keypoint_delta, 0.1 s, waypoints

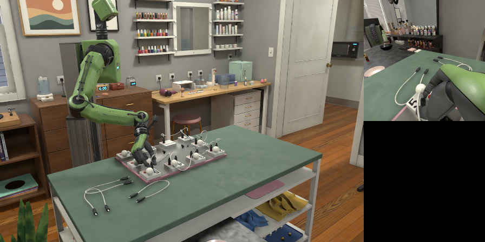R -138 520 1096, 52 78 -34, -53 -2 -85, 9, tips 16 30 124, 16 64 126, 7 43 69, -10 41 61. Base. Camera 1415, -1 29 96, 100 2 0

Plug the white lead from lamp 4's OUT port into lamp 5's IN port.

R500500500497500496503500504t500505499i500494499m500500506r500499504 B500500500
